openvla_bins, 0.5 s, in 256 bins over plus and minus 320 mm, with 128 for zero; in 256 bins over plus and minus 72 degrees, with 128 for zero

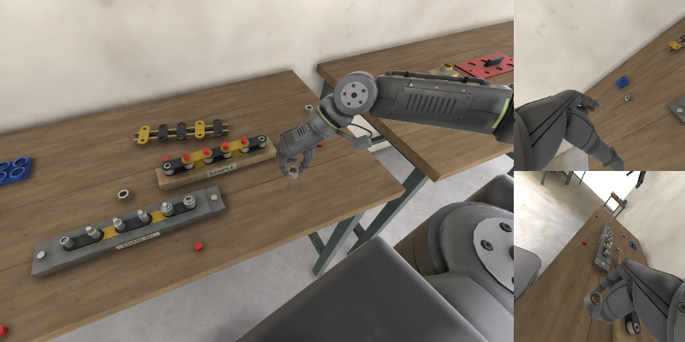R 77 -2 542, 1 63 78, -99 13 -10, 12, tips 13 21 105, 13 53 106, 5 37 54, -8 36 48, -18 34 44. L -567 91 214, 0 63 78, 54 66 -53, 81, tips 13 10 103, 18 -89 104, 3 -90 105, -11 -90 102, -24 -88 86. Base. Head -33 51. Camera 526, 0 -62 -78

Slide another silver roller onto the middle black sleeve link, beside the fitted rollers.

74 135 122 128 132 132 0 128 128 128 128 128 128 128 128 128 128 128 128 128 128 128 128 128 128 128 128 128 255 128 128 128 128 128 128 128 128 128 128 128 128 128 128 128 128 128 128 128 128
